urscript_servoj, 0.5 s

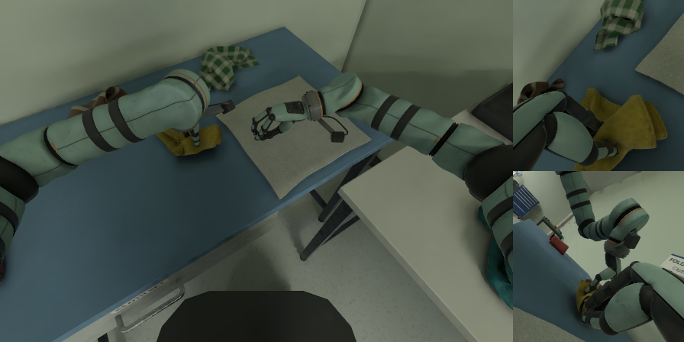R joints 67 42 -60 76 -52 65 75, 518 -11 866, -11 60 -79, -13 78 61, 3, tips 13 31 104, 17 46 106, 3 48 105. L joints 65 44 -53 109 89 -135 148, 525 151 846, -10 -6 -99, -82 -56 12, 5, tips 14 -26 105, 18 -43 106, 4 -44 105. Torso joints 190. Base. Head 0 48. Camera 170 0 1292, 51 0 -86, 0 -100 0
servoj([1.1639, 0.7393, -1.0422, 1.3241, -0.9084, 1.1280, 1.3037]) # right
rq_move(244) # right
set_thumb([0.013, 0.031, 0.104]) # right
set_index([0.017, 0.046, 0.106]) # right
set_middle([0.003, 0.048, 0.105]) # right
servoj([1.1353, 0.7642, -0.9191, 1.8970, 1.5585, -2.3556, 2.5834]) # left
rq_move(240) # left
set_thumb([0.014, -0.026, 0.105]) # left
set_index([0.018, -0.043, 0.106]) # left
set_middle([0.004, -0.044, 0.105]) # left
set_torso([0.190])
set_base([0.000, 0.000, 0.0000])
set_head([-0.0004, 0.8389])

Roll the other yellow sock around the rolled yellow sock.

rq_move(243) # right
set_index([0.018, 0.050, 0.106]) # right
set_middle([0.002, 0.048, 0.106]) # right
servoj([1.1577, 0.7948, -0.8078, 1.7155, 1.7958, -2.2718, 2.4609]) # left
rq_move(255) # left
set_thumb([0.019, -0.069, 0.080]) # left
set_index([0.014, -0.014, 0.088]) # left
set_middle([0.004, -0.031, 0.097]) # left
set_base([0.000, 0.000, -0.0004])
